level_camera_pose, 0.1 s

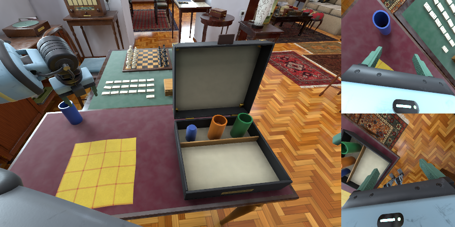R 422 271 151, 10 99 13, 82 -1 -57, 110. L -335 360 431, -23 92 30, 77 -1 63, 84. Base. Head 15 46. Camera 1326, 0 72 70, 100 0 0
R606568288510599513582499443110 L416590358477592530577499563084 B500500500 E500500

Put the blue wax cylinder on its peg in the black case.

L403590360474592528570499571084
